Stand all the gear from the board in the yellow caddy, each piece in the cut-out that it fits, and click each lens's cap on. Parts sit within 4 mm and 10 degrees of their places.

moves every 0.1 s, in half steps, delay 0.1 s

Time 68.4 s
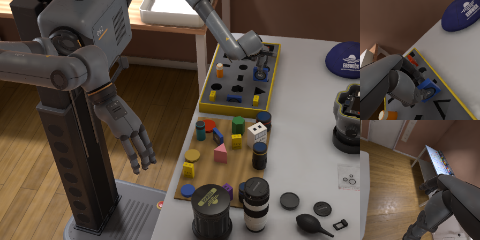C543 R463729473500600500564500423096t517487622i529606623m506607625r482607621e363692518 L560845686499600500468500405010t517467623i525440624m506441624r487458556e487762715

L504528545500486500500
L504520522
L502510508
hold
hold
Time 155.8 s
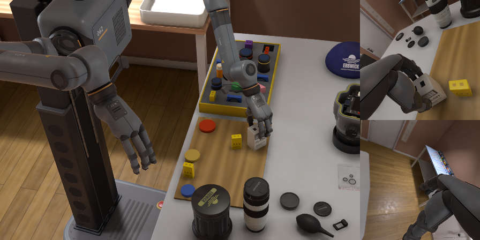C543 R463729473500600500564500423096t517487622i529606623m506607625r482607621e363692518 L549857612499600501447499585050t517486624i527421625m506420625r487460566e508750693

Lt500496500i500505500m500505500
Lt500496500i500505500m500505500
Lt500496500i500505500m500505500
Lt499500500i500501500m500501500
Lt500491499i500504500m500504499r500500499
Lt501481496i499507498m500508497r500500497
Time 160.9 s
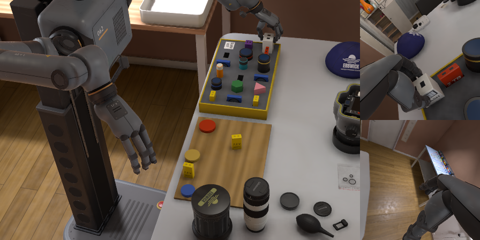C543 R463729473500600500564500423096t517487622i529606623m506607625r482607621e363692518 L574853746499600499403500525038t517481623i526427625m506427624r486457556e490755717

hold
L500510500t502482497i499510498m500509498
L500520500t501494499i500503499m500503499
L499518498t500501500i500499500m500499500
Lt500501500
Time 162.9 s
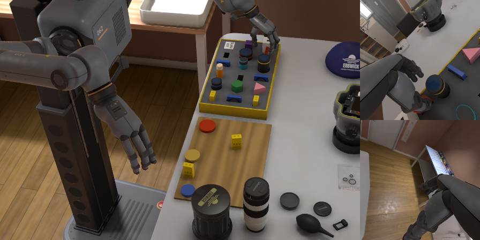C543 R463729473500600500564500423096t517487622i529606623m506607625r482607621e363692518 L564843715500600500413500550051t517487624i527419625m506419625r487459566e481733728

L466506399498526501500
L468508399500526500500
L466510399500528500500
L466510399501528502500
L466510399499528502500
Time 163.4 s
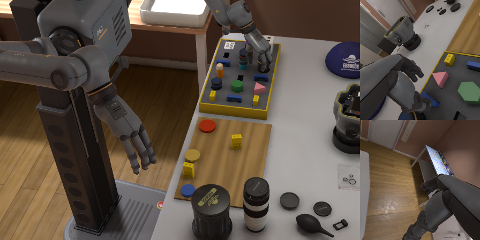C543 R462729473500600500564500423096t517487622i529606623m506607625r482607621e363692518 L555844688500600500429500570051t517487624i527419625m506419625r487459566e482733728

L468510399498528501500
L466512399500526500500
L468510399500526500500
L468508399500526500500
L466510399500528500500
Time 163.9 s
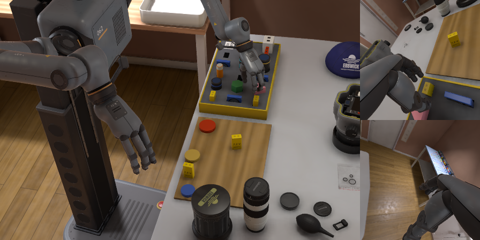C543 R462729473500600500564500423096t517487622i529606623m506607625r482607621e363692518 L547847660499600500449500586051t517487624i527419625m506419625r487459566e490736722

L466510399500528500500
L468510399501526502500
L468508399501526502500
L469508401500528500500
L467510401500526500500
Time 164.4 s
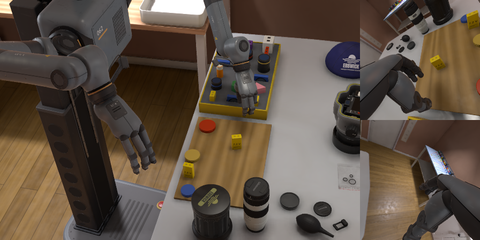C543 R463729473500600500564500423096t517487622i529606623m506607625r482607621e363692518 L538850633499600501472499596051t517487624i527419625m506419625r487459566e502738709

L469510409500524500500
L475512424500520500500
L483516446498512501500
L489520468498506501500
L494514487
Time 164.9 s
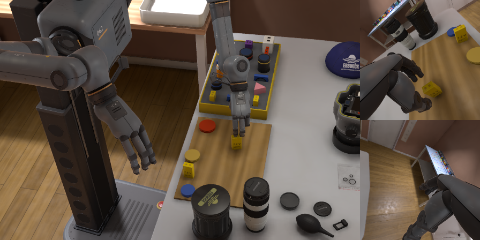C543 R462729473500600500564500423096t517487622i529606623m506607625r482607621e363692518 L531853611499600501492499600051t517487624i527419625m506419625r487459566e510742693

L497506497500500500500
hold
hold
L500508500t500497500i500503500m500503500
L501518498500502500500t500495500i500505500m500505500
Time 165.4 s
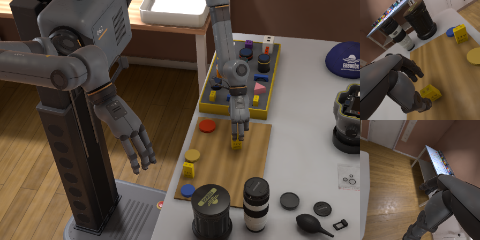C543 R463729473500600500564500423096t517487622i529606623m506607625r482607621e363692518 L530855609499600501492499600051t517487624i527419625m506419625r487459566e511744691

L501528498m500505500
L502534499t500496500i500505500m500505500
L501528502t500496500i500505500m500505500
L498516501t500496500
Lt500498500m500501500
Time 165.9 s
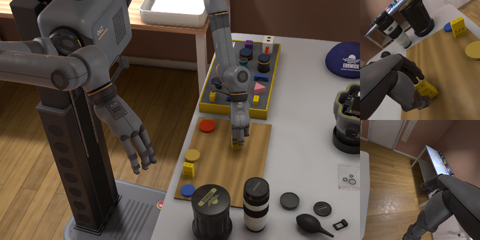C543 R463729473500600500564500423096t517487622i529606623m506607625r482607621e363692518 L530862609499600501493499600039t517481624i526426625m506426625r487459566e510750690

Lt500491499i500505499m500505499r500500498
L500500500t500499500i500502500m500501500r500501500
Li500499500r500500501
Lt499500500i500501500m500502500
Lt500496500i500505500m500505500
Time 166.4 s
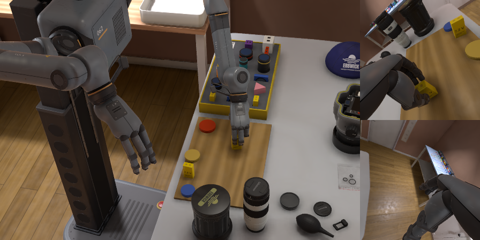C543 R463729473500600500564500423096t517487622i529606623m506607625r482607621e363692518 L530863609499600501493499600031t517477624i526429625m506430625r487460567e509751690

Li500505500
Lt500496500i500505500m500505500
Lt500496500i500505500m500505500
Li500505500m500505500
Lt500496500i500505500m500505500
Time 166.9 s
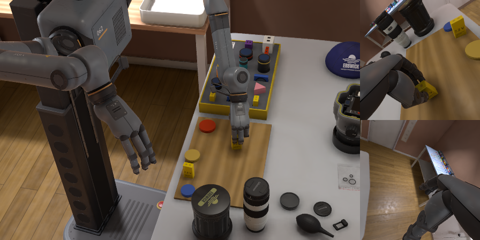C543 R463729473500600500564500423096t517487622i529606623m506607625r482607621e363692518 L530863609499600501493499600018t517471624i525437625m506437625r487459567e509751690

Lt500498499i500501499m500501499
Lt501492498i500503499m500503499r500500498
Lt501486496i500505498m500505497r500500497
L500496500t501484495i499507498m500507497
L501480502i499508498r500500497
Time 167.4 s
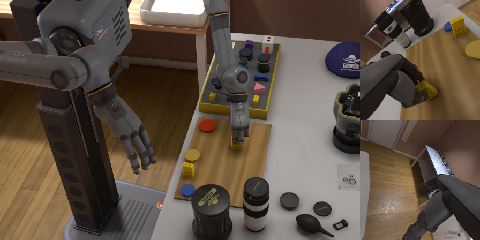C543 R463729473500600500564500423096t517487622i529606623m506607625r482607621e363692518 L530863609499600501493499600015t517470623i525438625m506439624r487459565e509751690

L501464510m500507497r500500497
L499454535500492500500t501486496
L498452563500484500500r500500497
L498456585500478500500
L498464600500474500500
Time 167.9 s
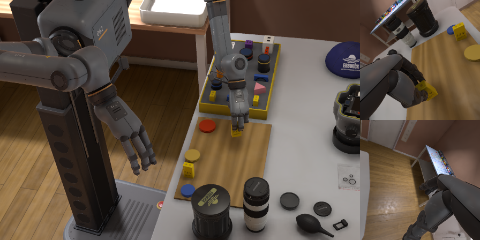C543 R463729473500600500564500423096t517487622i529606623m506607625r482607621e363692518 L530853618500600501486499599015t517469623i525438625m506439624r487459561e508743698

L497468604500470500500t502486496r500499497
L497468604500470500500
L497468602500470500500
L499470602500472500500
L498474600500472500500i499508497r500499499
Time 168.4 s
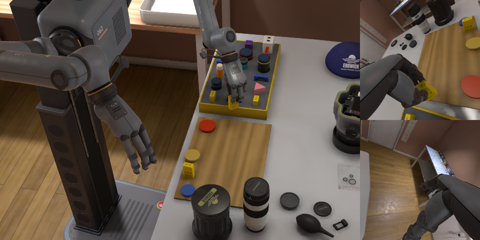C543 R463729473500600500564500423096t517487622i529606623m506607625r482607621e363692518 L530844646500600501459499591015t517469623i525438625m506439624r487458557e491734721

L499478594500474500500
L498482583501476502500
L499486571501480502500
L500488562500482500500
L500490560500482500500
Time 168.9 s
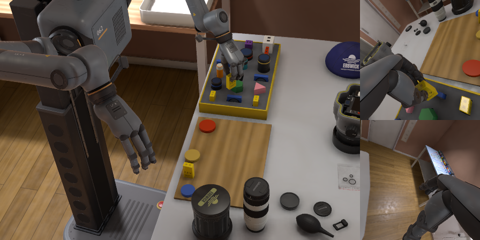C543 R462729473500600500564500423096t517487622i529606623m506607625r482607621e363692518 L529838669499600501440499580015t517469623i525438624m506439624r486457557e474728732

L498488563500482500500
L497488565500482500500
L498488567500480500500
L499486573500478500500
L499484581500476500500
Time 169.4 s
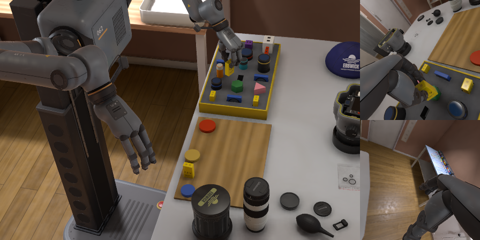C543 R462729473500600500564500423096t517487622i529606623m506607625r482607621e363692518 L529835686499600500427499568015t517469623i525438624m506439624r486457557e462725737

L497486590499474498500
L498488600501472498500
L497498604502470499500
L499518604500470500500
L500536599500472500500
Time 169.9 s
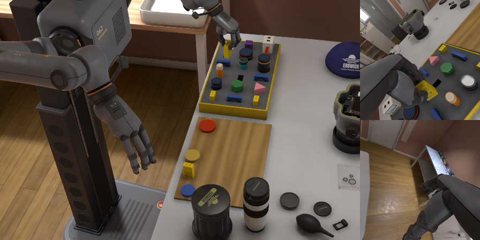C543 R462729473500600500564500423096t517487622i529606623m506607625r482607621e363692518 L528833712499600500412499547015t517469623i525438624m506439624r486457557e448723740

L499550596500472500500
L497554590500474500500
L499552579502478499500
L498546561502484499500
L500538537
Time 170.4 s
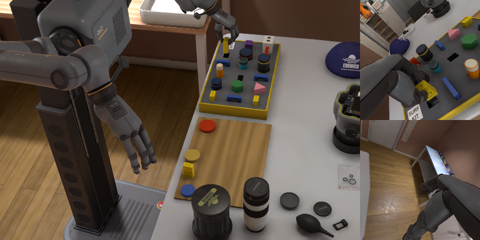C543 R463729473500600500564500423096t517487622i529606623m506607625r482607621e363692518 L528846735499600499403500526015t517469623i525438624m506439624r486457557e443735741

L501526518500496500500
L500512508
hold
hold
hold
hold
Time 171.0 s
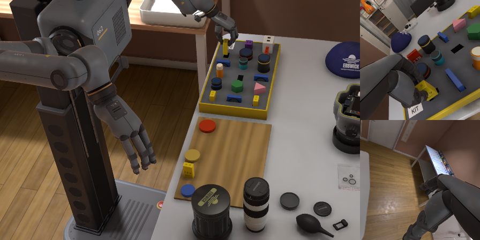C543 R462729473500600500564500423096t517487622i529606623m506607625r482607621e363692518 L528850739499600499403499524015t517469623i525438624m506439624r486457557e443740740

L499508498499504498500
L499516498499508496500
L499522498499506496500
L498524501
L500528500
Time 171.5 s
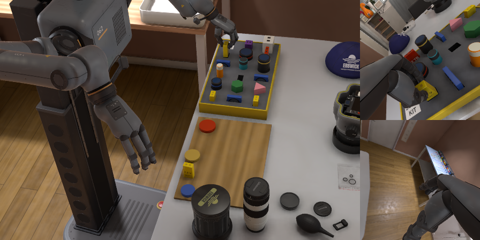C543 R462729473500600500564500423096t517487622i529606623m506607625r482607621e363692518 L528854739501600499404502527015t517469623i525438624m506439624r486457557e442744740

L499528498
L500518500
L500506500
hold
hold
L500512500t501493498i500504499m500504499
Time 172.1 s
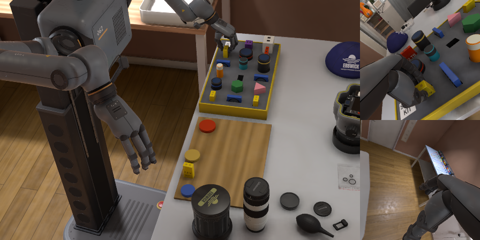C543 R463729473500600500564500423096t517487622i529606623m506607625r482607621e363692518 L528859739501600499404502527015t517469623i525438624m506439624r486457557e443749739

L500522500t499500500i500501500m500501500
L500518500t500501500i500499500m500499500
Lt500501500i500498500m500498500
Lt500501500i500497500m500497500
Lt500502500i500497500m500497500
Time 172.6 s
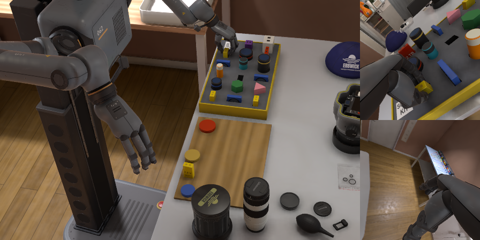C543 R463729473500600500564500423096t517487622i529606623m506607625r482607621e363692518 L528862739501600499404502527018t517472623i525437625m506437625r486457557e444752738

L498496501t500507500i501493500m500493500r500501504
L500490500t500505500m500493500r500502506
L500474500t500504500r500502507
L498458494500502500500r500501505
L491448467500508500500i500499500r500500504
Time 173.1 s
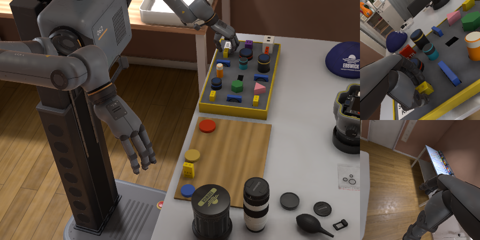C543 R463729473500600500564500423096t517487622i529606623m506607625r482607621e363692518 L528859739501600499404502527031t516477623i526429625m506429625r487459562e443750738

L483446438500514500500
L479454415500522500500r500500502
L475464401500528500500
L474472395500530500500
L473480393500532500500
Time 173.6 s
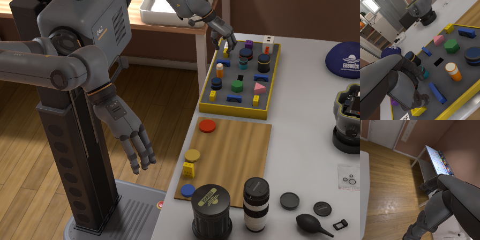C543 R462729473500600500564500423096t517487622i529606623m506607625r482607621e363692518 L523847722502600499409502542033t516478623i526429625m506428625r487460566e440737741

L473492391501532502500
L471500392501532502500
L472504389500532500500
L473506391500532500500
L473506391500532500500
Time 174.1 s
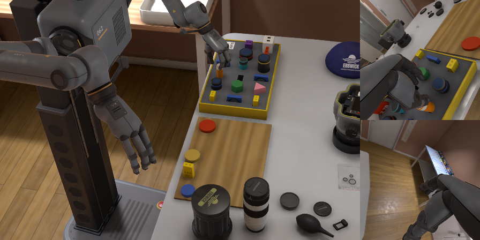C543 R462729473500600500564500423096t517487622i529606623m506607625r482607621e363692518 L516845692501600500425501566033t516478623i526429625m506428625r487460567e445735741

L472506389498532501500
L472506389499532502500
L473506391501530502500
L473506393500532500500e576518475
L471506392498532501500e578524468
